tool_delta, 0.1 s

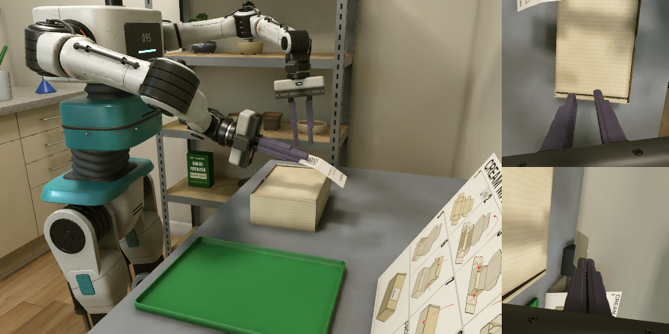R 117 291 928, 92 25 -31, 23 -97 -8, 0. L 140 297 1104, 9 99 -15, -99 11 11, 27. Base. Camera 454, 0 32 95, 100 1 0

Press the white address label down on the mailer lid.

R528486463501501499499 L524494507494493512500
